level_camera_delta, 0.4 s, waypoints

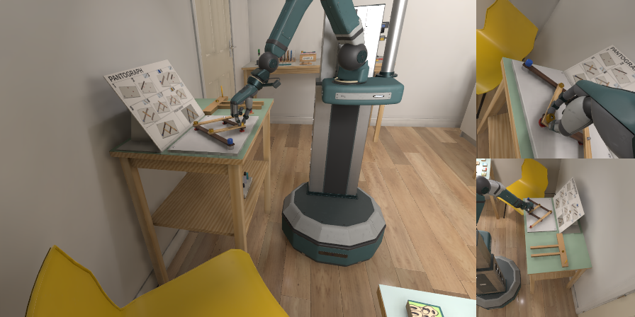R -8 322 939, -6 100 -2, -93 -6 -37, 1, tips 6 35 124, 22 57 125, 7 44 70. Base. Camera 1174, -3 46 89, 100 7 0

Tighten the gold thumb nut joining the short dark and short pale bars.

R500499501500500500510t506493501i497507500m500500500
